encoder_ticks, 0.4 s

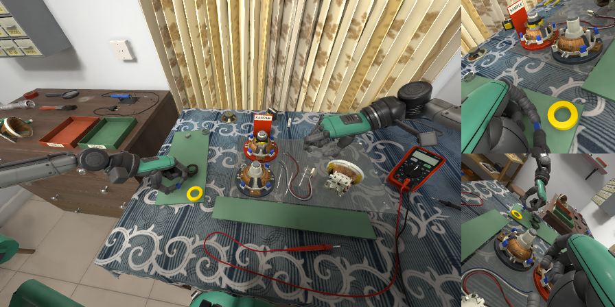R joints 89 38 -84 71 138 -73 -86, 543 -75 106, -9 33 -94, -26 90 34, 22, tips 17 21 106, 17 73 108, 6 44 74, -10 40 66, -22 39 59. L joints 85 103 -101 128 106 -27 -13, 381 283 37, -9 -33 -94, -91 40 -6, 2, tips 18 -34 106, 18 -57 108, 6 -45 62, -10 -43 56, -22 -42 51. Torso joints 180. Base. Head 18 36. Camera 172 27 472, 63 25 -73, 30 -95 -6
3061,2484,1091,2852,3624,1214,1074,22,17,21,106,17,73,108,6,44,74,-10,40,66,-22,39,59,3019,3225,901,3503,3257,1736,1901,2,18,-34,106,18,-57,108,6,-45,62,-10,-43,56,-22,-42,51,180,0,0,2048,2253,2457

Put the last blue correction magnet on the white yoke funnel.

3061,2484,1091,2851,3624,1214,1073,22,17,21,106,16,73,108,6,43,74,-10,40,66,-21,39,59,3020,3094,932,3455,3234,1732,1998,0,19,-43,102,20,-48,103,6,-45,62,-10,-44,55,-21,-42,51,180,0,0,2048,2253,2457
